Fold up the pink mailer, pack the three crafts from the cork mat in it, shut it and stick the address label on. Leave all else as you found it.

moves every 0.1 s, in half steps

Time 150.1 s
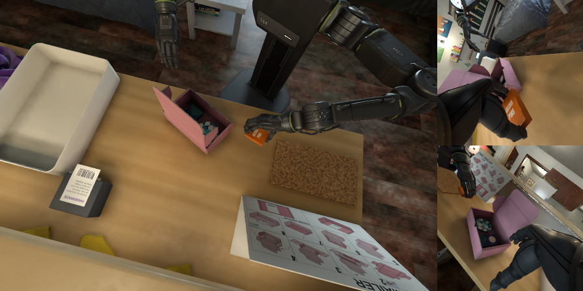C571 R475636373508598482497482402077t513494605i517584606m503585606r489585602l477584588e462612476 L543656313477593471583503444065t513497605i518420606m503419605r489424602l477424591e643605325

L365488532499516502500
L365492532499512502500i499509501m501505500e364482482
L365494532499510502500e363490490
L368494530499510502500e366496500
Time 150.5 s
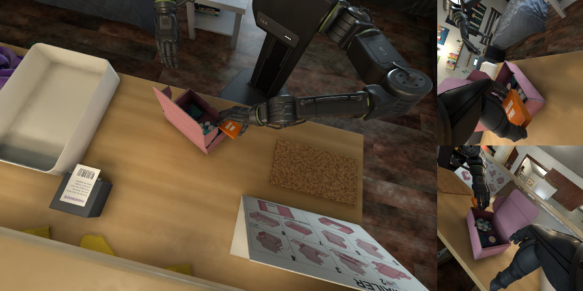C571 R475635373508598482497482402077t513494605i517584606m503585606r489585602l477584588e462612476 L520655318475593473578503437065t513497605i517420606m504419605r489424602l477424591e621601321

L377494527499510502500e378508507
L393496525499508502500e393510512
L431498515
L467498509
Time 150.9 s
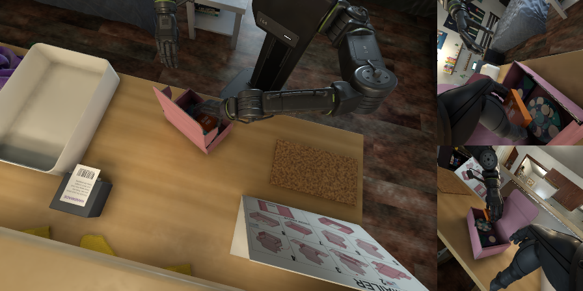C571 R475636373508598482497482402077t513494605i517584606m503585606r489585602l477584588e462612476 L501654323473593475574503433065t513497605i517420606m504419605r489424602l477424591e602602323

L493498502
hold
L503498499499500502500
L503504499
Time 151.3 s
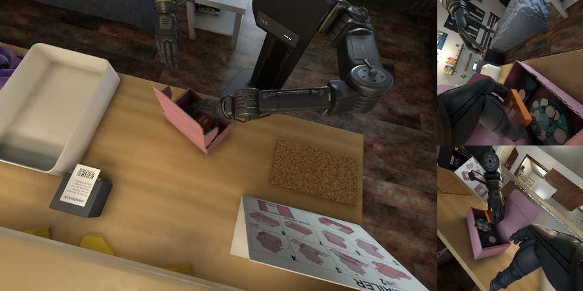C571 R475635373508598482497482402077t513494605i517584606m503585606r489585602l477584588e462612476 L500654323473593474574503433065t513497605i517420606m504419605r489424602l477424591e601602323

L504526499
L504552499
L506570500
L504572499501500503500e493534495
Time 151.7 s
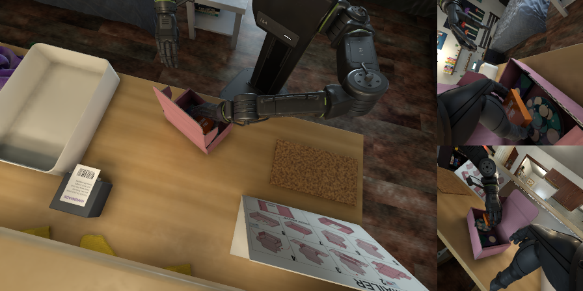C571 R475635373508598482497482402077t513494605i517584606m503585606r489585602l477584588e462612476 L500661323472593474574504433065t513497605i517420606m504419605r489424602l477424591e600606322

L504560501e495532496
L504544501t500490500i500507501m500504500e494522498
L504526501t500497500i500502500m500501500e496518499
Lt500501500i500499500m500499500r500499500
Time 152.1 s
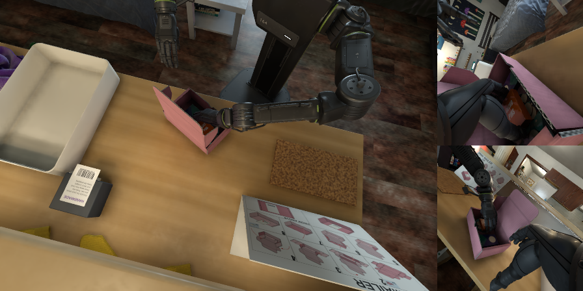C571 R475635373508598482497482402077t513494605i517584606m503585606r489585602l477584588e462612476 L500670323471592475574505433066t513498605i517420606m504419605r489424602l477424591e600610322

Lt500501500m500498500r500498500l500499499
Lt500501500i500498500m500498500r500497500l500498499
Lt500502500i500498500m500497500r500497500l500497499
Lt500504500i500496500m500496500r500496500l499494498
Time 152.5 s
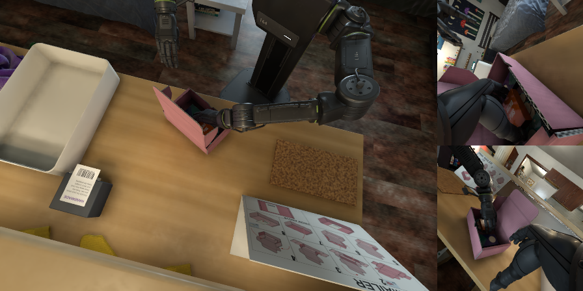C571 R475635373508598482497482402077t513494605i517584606m503585606r489585602l477584588e462612476 L500670323471592475574505433070t513500605i517417605m504417605r489422602l477424591e600610322

Lt500505500i500498500m500498500r500495500l499494497
Lt500504500r500494500l500494497
Li500501500m500501500
Lt500501500
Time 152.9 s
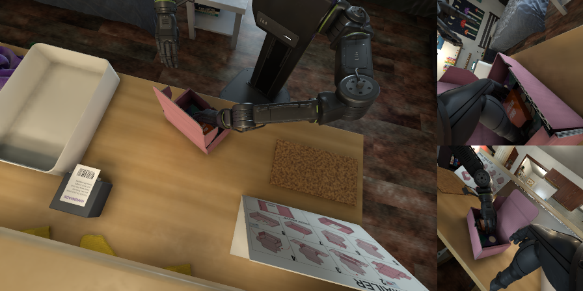C571 R475636373508598482497482402077t513494605i517584606m503585606r489585602l477584588e462612476 L500670323471592475574505433078t512506604i517415605m504415605r489415602l477418589e600610322

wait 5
L504500501
hold
hold
L502498501
hold
R503496497t500502500i500498500m500498500r500497500l500497501 L502494501
R510484474500510500500t500507500i500493500m500492500r500492500l500493503 L502472501
R519470447500520500500t500511500i500489500m500489500r500488500l500489503 L504444501t500497500i500503500m500503500r500502500l500503502
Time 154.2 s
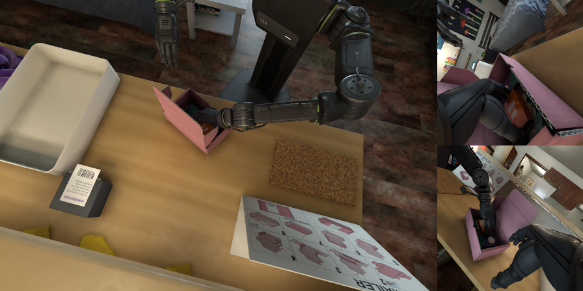C571 R476634371508598482494483402068t513499605i517579606m503580606r489580602l477577591e461611475 L500668323472592475574505433078t512506604i517416605m504415605r489415602l477418589e600610322

R528454419499530497500t500510500i500490500m500489500r500488500l500487502 L511414498503496499500t500495500i500505500m500505500r500505500l500504502
R533444404499534497500t500509500i500490500m500488500r500488500l499489500 L525402494505492498500i500505500m500505500e528450504
R535440393499538497500t499510500i500490500m500488500r500488500 L549412488514482497500t500496500i500504500m500505500r500505500e551452501
R538438390498538499500t500509500i500490500m500493500r500495500l499501499 L573436486521474495500i500502500m500501500r500505500e568458499
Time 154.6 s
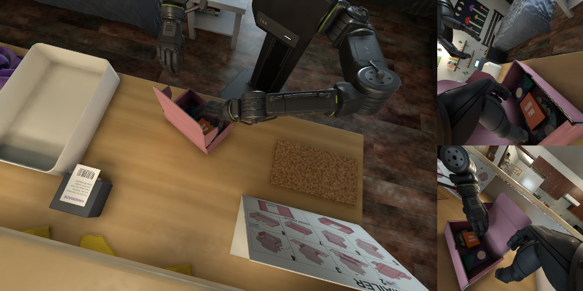C571 R480627357507598481477483404045t513510605i517568606m503567606r489566602l477564592e462605458 L504655322474593476577506437067t513501605i517421605m504421605r489420602l477422591e605602322

R538438390498540499500t500508499i500495499m500494499r500495500l500499500 L588456481525466494500t500495500i500502500m500501500
R536438390496540499500t500503500i500496500 L590466480526464493500t500498500m500502500r500501500
R534440389496538499500t500500499i500498500m500499500e560448377 L580470480526464493500t500497500i500502500m500502500r500501500
R533444386496534499500t500506499i500495499m500498500e572452377 L566476482529466491500t500491500i500505500m500504500
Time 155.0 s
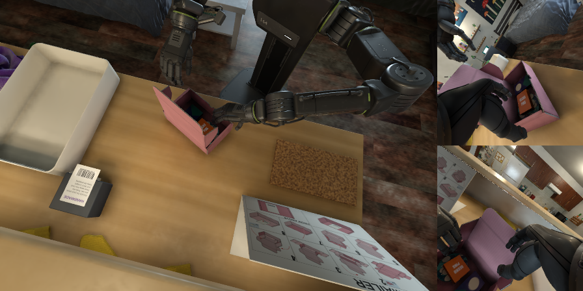C571 R486615335503598479453483413033t513516604i517561606m504561605r489561602l477563592e469595437 L520648318482597487590511458060t513497605i517424605m504423605r489423602l477422591e620597322

R529450385498530499500t500502500i500499500m500499500e583460379 L549482482528466493500t500498500i500501500m500501500
R527456384498526499500t500505500i500497500e592472382 L536488483528464493500t500502500
R524464394498522499500t500499500i500502500e593484391 L521494482526464493500
R521470408498518499500t500499500e591490408 L511498483526464493500
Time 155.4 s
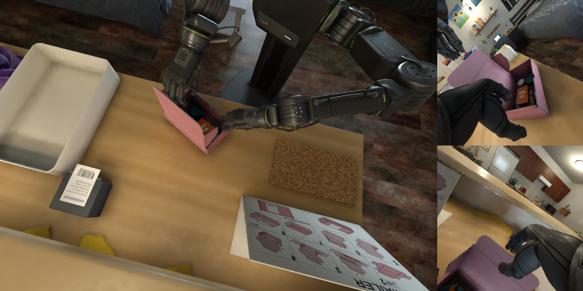C571 R490608315501598479441484421027t513520604i517559605m504560605r489561602l477563592e483589417 L526646315487599501597513480059t512496605i517425605m504424605r489424602l477422591e626596323

R513480441 L501500475526464493500
L495504468526464493500
L486508457526464493500
L477510447526466493500
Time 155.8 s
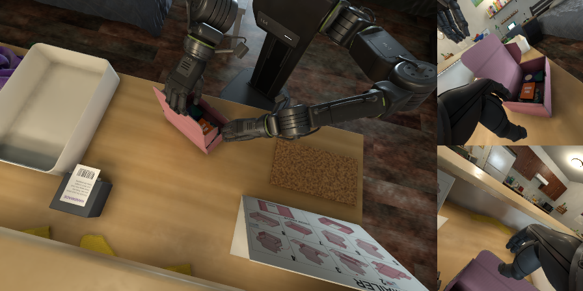C571 R491606310500598479438483423029t513519604i517561605m504560605r489561602l477563592e491588409 L525647309490598514600510503060t512497605i517424605m504424605r489424602l477422591e624596323

L469514433526466493500e443516494
L464516425525464494500e433526492
L461518420524464494500e426538492
L464516425523468496500e426542494
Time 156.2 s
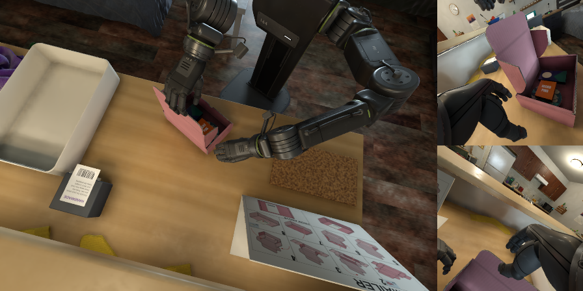C571 R491606309500598478438483423029t513519604i517561605m504560605r489561602l477563592e491589409 L519650296490596528597503524060t512497605i517424605m504424605r489424602l477422591e614600322

L474512450516478497500e443528498
L487506476507488498500e468516499
hold
hold
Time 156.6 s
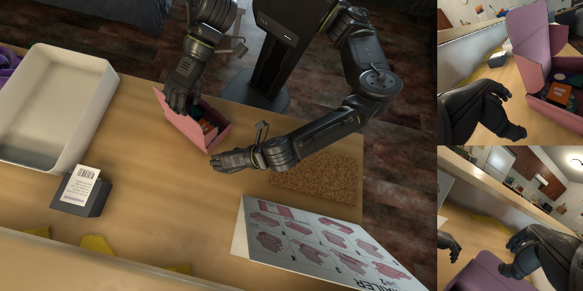C571 R491606309500598478438483423029t513519604i517561605m504560605r489561602l477563592e491588409 L516651292489594532595500531060t512497605i517424605m504424605r489424602l477422591e608603322

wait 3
L499498504
R499500504 L499498504
hold
hold
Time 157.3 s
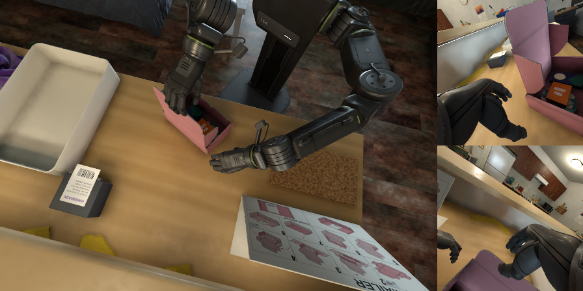C571 R491607310500598478438483423029t513519604i517561605m504560605r489561602l477563592e491589409 L516651292489594532595501531060t512497605i517424605m504424605r489424602l477422591e608603322

hold
R501498504
hold
R499504502 L487504506
R495518496 L465514513
R494532493503500499500 L451528523501500498500
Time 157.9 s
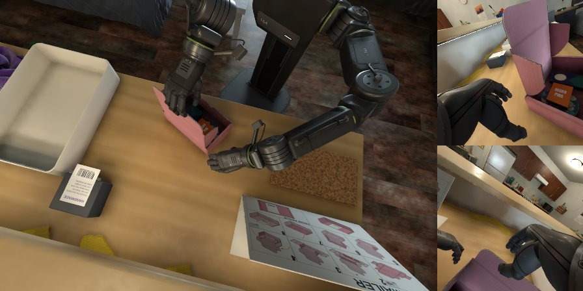C571 R491608309500598478438483423029t513519604i517561605m504560605r489561602l477563592e491589409 L513652293489594532595500531060t512497605i517424605m504424605r489424602l477422591e606604322

R495542496 L452540533
R499544502t500504500i500496500m500496500r500495500l500496500 L462546539
R502546505 L476546542
R502536505t500504500i500496500m500496500r500495500l500496500 L487536540
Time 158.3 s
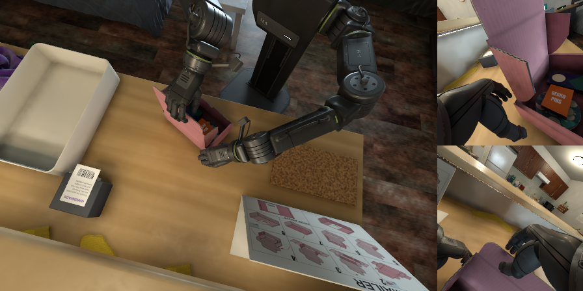C571 R491616309501598479438484423023t513522604i517557605m504557605r489557602l477560592e489593409 L507660299490594532595500531060t512497605i517424605m504424605r489424602l477422591e600607322

Rt500504500i500496500m500495500r500495500l500495500 L498524533e502498501
Ri500496500r500495500l500495500 L506512524
Rt500503500i500496500m500495500r500495500l500494500
Rt500503500i500496500m500495500r500495500l500494500
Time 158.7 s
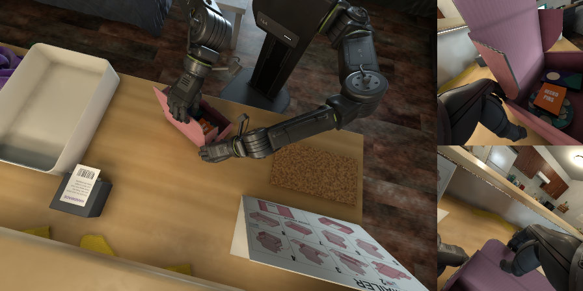C571 R491618309501598480438484423015t513525604i517553605m504552605r489552602l476554592e488594409 L507663302490594532595500531060t512497605i517424605m504424605r489424602l477422591e602606322

Rt500504500i500496500m500495500r500495500l500494500
Rt500504500i500496500m500495500r500494500l501494500
Rt500504500i500496500m500495500r500494500l501494500
Rt500504500i500496500m500495500r500495500l500495500 Li501501500
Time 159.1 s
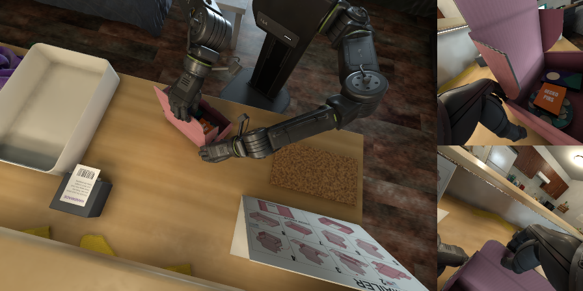C571 R490618309501598480438484423004t513530604i517548605m504545605r489544603l477546592e488594409 L507663302490594532595500531060t512497605i517424605m504424605r489424602l477422591e602606322

Rt500504500i500495500m500496500
Rt500504500i500495500m500497500
Rt500502500i500498500m500499500l500498500
R505500508495500502500t501513495i500495497m500497498r501497499l500497500 Li500501500
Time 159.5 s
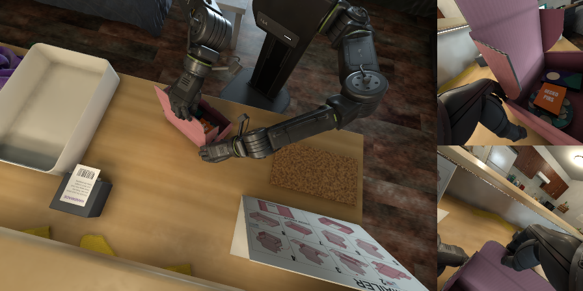C571 R491618309501598479438484423000t513531605i517544606m503543606r489543603l476543592e488594409 L507663302490594532595500531060t512497605i518424605m504424605r489424602l477422591e602606322

R515502518488500509500t502523489i499490495m500494496r501496498
R523502530483500513500t503529485i499487493m501492495r501495498l501497499e472492530
R527502536480500514500t503527486l502497499e472486535 Li500501500
R534506542477500517500t503527486i500486494m501491496l502497499e472488535
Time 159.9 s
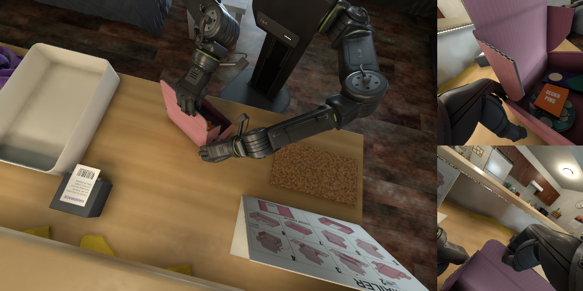C571 R493618312495596472440474425000t513533604i516544605m505543605r490542602l476542592e484593414 L507663302490594532595500531060t512497605i518425605m504424605r489424602l477422591e602606322

R543514550473500522500
R543520550467500526500i501486493
R534524540464500527500
R517526523463500527500 Li500499500
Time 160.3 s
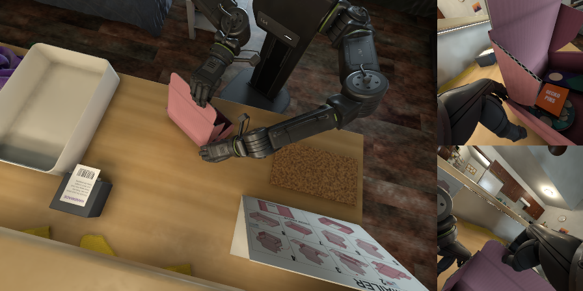C571 R500620319481587455446452431000t513533604i515543604m505542605r490541602l477541592e480592419 L508663302490594532595500531060t512497605i518425605m504424605r489424602l477422591e602606322

R503526510463500525500
R495530502462498522500e485536501
R492536499462494518500e485542499 Li500501500
R492542499463490514500 L497500501
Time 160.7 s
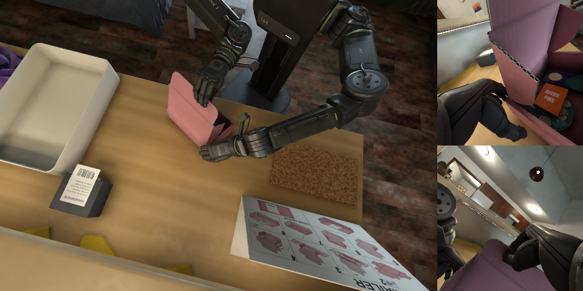C571 R501621320470571436456430444000t514535603i514544605m505543606r490542603l477542592e477596420 L508662302490594532595500531060t512497605i518423605m504424605r489424602l477422591e602606322

R491546497464486510500
R489550496470484506500
R489552496475484504500 Li500503501
R492548497484488498500t501512495i502491497m499494497r501496498l500498499
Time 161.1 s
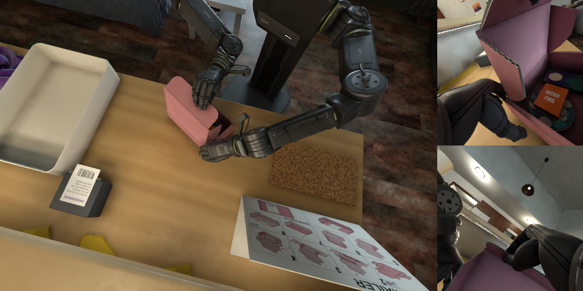C571 R500626320474553420466417456000t513534604i515544604m505545606r489545604l477542592e473605423 L507663302490594532595500531060t512497605i517423605m504424605r489424602l477422591e601606322

R500532506491492495500t501503499i500501501m500499500r500498500l499501500 Li501504501
R505528508502494490500t501503499i499503501m500500499r500498499l499502500 Li501503500
R506528502507494486500t501503498i499503500m501500499r501498499l499502500
R504530495511494483500t501503498i499503499m500500499r501498499l499502500e501504498
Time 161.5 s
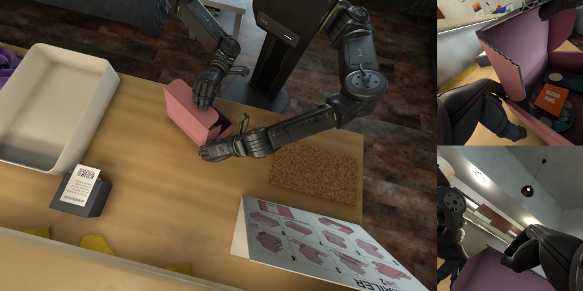C571 R501629321478553418465417456007t513530604i515548606m506551607r489552605l477546593e472608424 L507663302490594532595500531060t512497605i518424605m504424605r489424602l477422591e601606322

R505532491513494481500t501502498i499503499m500499499r501497498l499502500
R505532487515496482500t501496499i500508500m500506498r501504497l500510499
R504530482515496482500t501489499i500513500m499511497r501508496l500518498
R503526480513496481500t501485499i502514500m499512497r501507497l502521497
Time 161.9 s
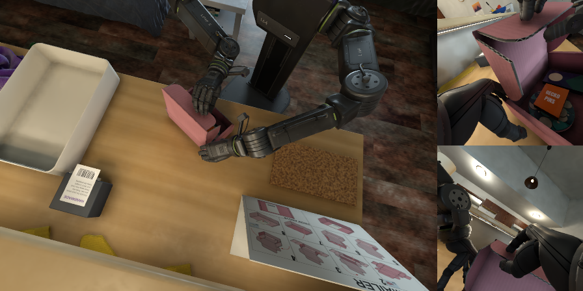C571 R502633320485560422460424449025t513521604i515557605m505562606r490566603l477561592e472608424 L507663302490594532595500531060t512497605i518425605m504424605r489424602l477422591e601606322

R501518481513494483500t500488500r501504497l501512499
R502514488509494486500t499495501m498504499l500503500
R505508493509496486500i502501501m498501499r500496498l499498501
R509498499512496485500m498499499
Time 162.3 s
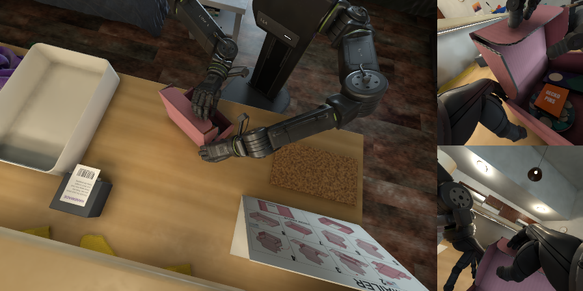C571 R503635318492565424455430444041t513513605i517565605m503569604r490572600l477568592e472608423 L507663302490594532595500531060t512497605i518424605m504424605r489424602l477422591e602606322

R513484505518496481500t500501500i501500500m499498500r499493500
R514468507524496475500m500497501r499492500e505454510
R511454506530496470500m501497501r499491500e509442510
R501444496533498467500m501498501r500494501e514436509
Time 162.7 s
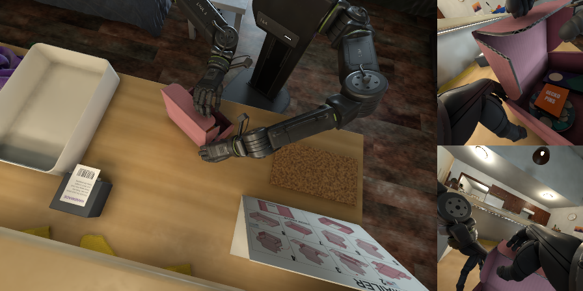C571 R506630319504575434448445435038t513514604i518564605m503565605r489565600l477567592e473601425 L507663302490594532595500531060t512497605i518424605m504424605r489424602l477422591e602606322

R491440488533498467500r500495502e519436505 Li500503500
R480442478533498467500
R472450471535498468500r500501501
R471456468537500469500r500503500 Li499501500
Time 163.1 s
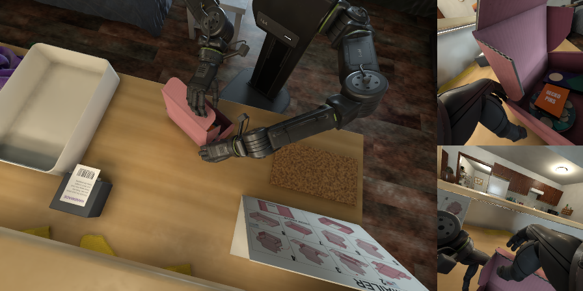C571 R503621316520585451440471425038t513514604i518565605m503565605r489562602l477567592e476592425 L507663302490594532595500531059t512497605i518426605m504424605r489424602l477422591e602606322

R474458471536500471500
R475466470534500472500r500502500 Li499500500
R469482463533500474500 Li500499500
R467504462530500475500 Li501498500
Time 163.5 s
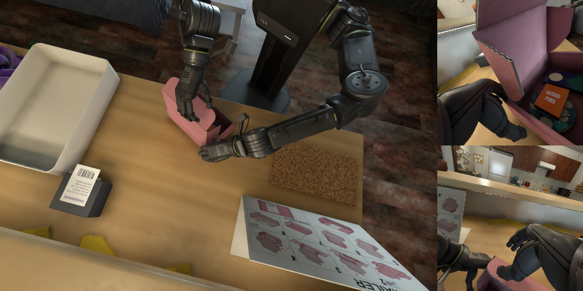C571 R498616310534589469437497422038t513514604i518565605m503565605r489565602l477567592e482590417 L507663302490594532595500531059t512497605i517426605m504424605r489424602l477422591e602606322

R470526466527500478500
R480538480522500480500
R495544496519500483500
R509542512516500487500
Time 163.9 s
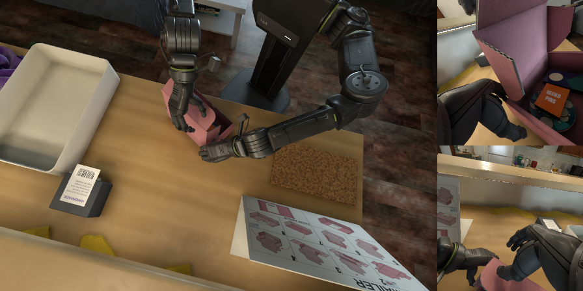C571 R495622307545587482438516423038t513514604i518565605m503565605r489565602l477567592e488596408 L507663302490594532595500531060t512497605i518424605m504424605r489424602l477422591e602606322

R515540523514500490500e496510501
R520530527505500498500
R519522528490502509500
R520512527476502519500
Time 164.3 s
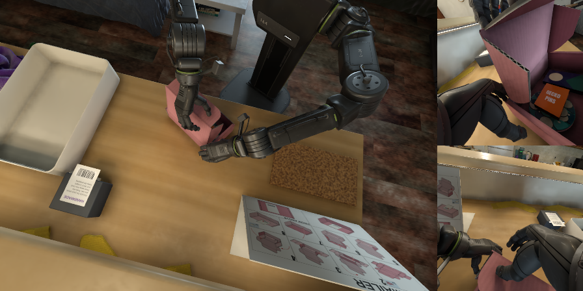C571 R499627310545587482438516423039t514513604i518565605m503565605r489565602l477567592e485596411 L508663302490594532595500531060t512497605i518424605m504424605r489424602l477422591e602606322

R519510528470500523500t498501500
R525512530468498524500t497501500
R531520537467498526500t496501500
R537528543467500526500
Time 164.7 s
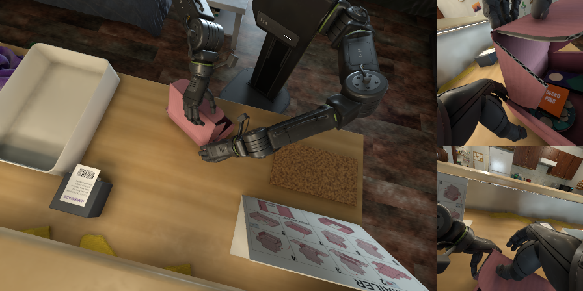C571 R502630315532588465437492423037t515515604i518565605m503565605r489565602l477567592e479593420 L507663302490594532595500531060t512497605i518424605m504424605r489424602l477422591e602606322

R540536549467500526500t495500500
R534534540473498522500t495499500e483504524
R523522525483498513500t495499500
R509510510492498505500t495499500
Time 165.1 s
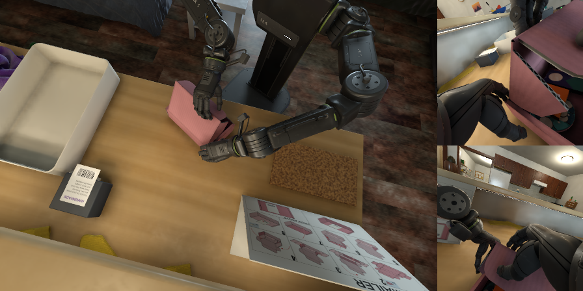C571 R507634321522585453439474425037t512515605i518565605m503565605r489565602l477567592e476593425 L507663302490594532595500531060t512497605i518424605m504424605r489424602l477422591e602606322

hold
Rt497499500
hold
Rt498498500r500501500
R506508507497502503500t498497500i500502500m500501500r500502500l500501500
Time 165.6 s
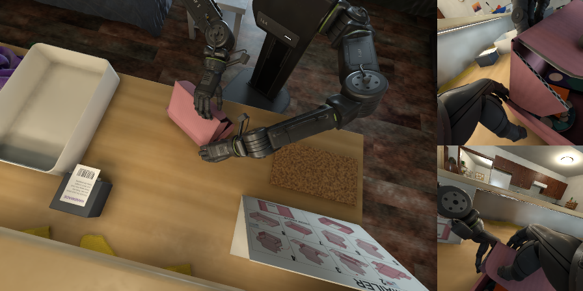C571 R507635321522585453440474425038t511514605i518565605m503565605r489565602l477567592e475593425 L507663302490594532595500531060t512497605i518424605m504424605r489424602l477422591e602606322

R515520516491506507500 L503498503
R523532523487508512500t499498500m500501500
R527538525484508513500 L502498505
R524542522482506515500
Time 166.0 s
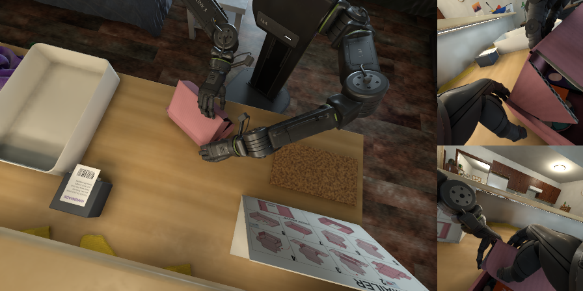C571 R510639324516583447439466429043t511511605i518566605m503567605r489567602l477568592e475596424 L508663303490594532595500531060t512497605i518424605m504424605r489424602l477422591e602606322

R519542518479502516500t500500499e497538484 L501500503
R513544511479500516500t501501500e497538486
R506542507481500517500t502502500i500499500l500498500
R503540503480500518500t502508500i500497500m500498500l500495500
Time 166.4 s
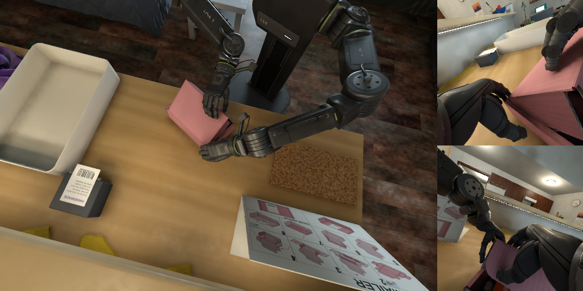C571 R512645326509579439441454433045t511509604i518566605m503567605r489567602l477568592e474602422 L508663303490594532595500531060t512497605i518424605m504424605r489424602l477422591e602606322

R503536503478502520500t501510499i500496500
R505532504479500518500
R507530505483500513500m500497499r500499500l499501500
R508528507492500505500t500503500i500499500m500499500l500501500 Li500502500
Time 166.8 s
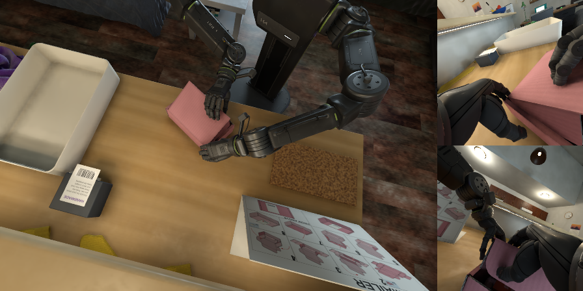C571 R513651326500571429448440440040t512512604i518564605m504566605r490567602l478565592e474609420 L508663303490594532595500531061t512497605i518423605m504424605r489424602l477422591e602606322

R510526508501500498500t500499500i500501500m500501500r500501500
R509522510512502490500t500497500i500502500e504498495 Li500503500
R512518513522500480500t500498500i500503500m500502500r500502500l500501500
R512514513529500474500t500497500i500503500m500503500r500502500l500502500
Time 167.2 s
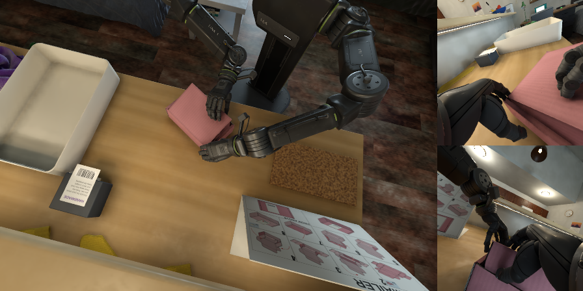C571 R515655328503574433445445437044t512510604i518566605m504568605r490569602l478566592e474610420 L508663303490594532595500531060t512497605i518424605m504424605r489424602l477422591e602606322

R509512510532500471500t500496500i500504500m500504500r500503500
R506510507534500472500t500494500i500508500m500507500r500506500l500510499 Li499502501
R503512503534500472500t500496500m500505500r500505500l500508500e500476506
R501514503528500476500m500503500r500504501l500505500
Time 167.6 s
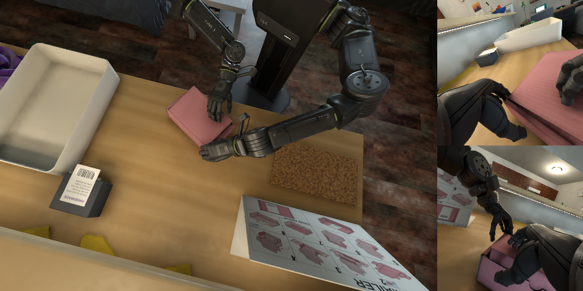C571 R517657330516584448438467429057t512504604i518573605m504575605r490577601l478576591e474607421 L508663303490594532595500531060t512497605i517424606m504424605r489424602l477422591e602606322

R501516503520500482500r499502501l499501500 Li500502500
R501514503
Rr499499500 Li501502500
Rr499498500 Li501502500
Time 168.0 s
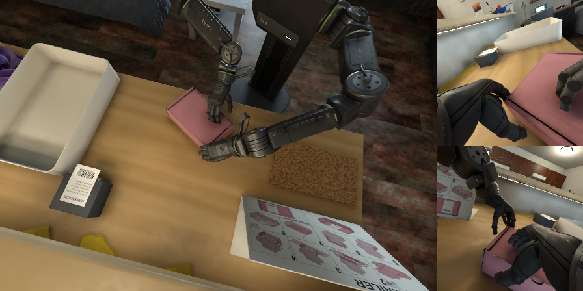C571 R517660330523586455436479427059t512504604i518574605m504575605r490580602l477577591e474606421 L508663303490594532595500531060t512497605i517425606m504424605r489424602l477422591e602606322

Rr499497500
hold
Rr498496501
Rr498495501
hold
R501492503r499495500 L499494496
R501478503r499494500 L495486485
R502464505 L497462480
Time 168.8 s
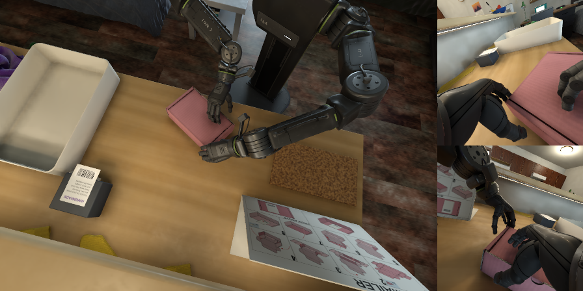C571 R517659330523586455436479426059t512504604i518574605m504575605r489575602l477577591e474605422 L508662301490594532595500531059t512497605i518426606m504424605r489424602l477422591e602606322

R504456506r500499500 L501436479i500499500
R504462506r501502500e502474507 L505432487
L505454493i500498500e503514497
Le505538493
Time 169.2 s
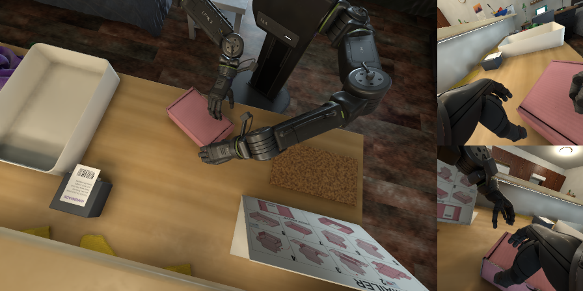C571 R518652331523586455436479427059t512504604i518574605m504575605r489575602l477577591e474601423 L508652299490594532595500531060t512497605i518425606m504424605r489424602l477422591e601604323

Le506562489
L502500501e501560492
Le502564494
Le497564497
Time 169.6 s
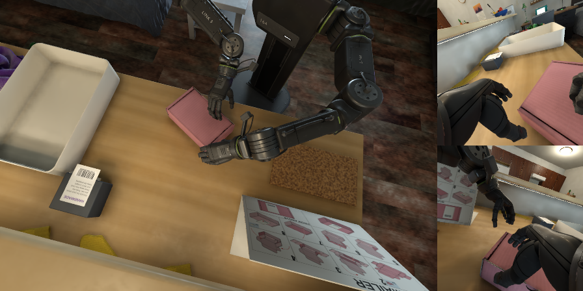C571 R518653331523586455436479427059t512504604i518574605m504575605r490575602l477577591e474601423 L508652298490594532595500531060t512497605i518424606m504424605r489424602l477422591e603614321

Re501498498 Lm500501500r500501500l500501500e489562500
R490494522502498501500 L493482506499498504500t500494500i500506500m500507500r500506500l500506501
R472486547505494504500 L479458511495494509500t500489500i500511500m500512500r500512500l500511501
R454476579506490507500 L455450530488490515500t500489500i500511500m500512500r500512500l500513500
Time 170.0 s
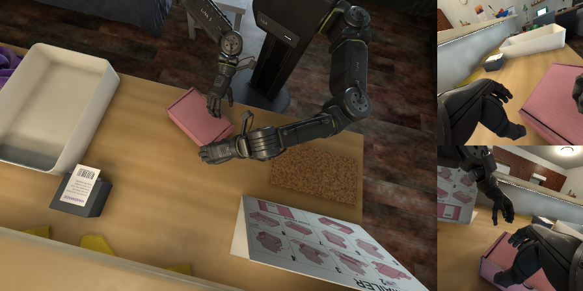C571 R516652333523587456436479426059t512504604i518574605m504575605r490575602l477577591e473600426 L507650298488594531595502532049t512492605i518430606m504430605r489430602l477429592e602621321

R442470600507486509500e457472612 L428462552480484520500t500490500i500511500m500511500r500511500l500510500
R436468611509484512500e462470629 L409480569476480525500t500492500i500505500m500505500r500505500l500504500
R434466612509482512500e467474641 L400488574474478529500t500497500i500505500m500504500r500504500l500502500
R434468612510484512500e477482645 L400490576476478532500i500502500m499500500e455506513
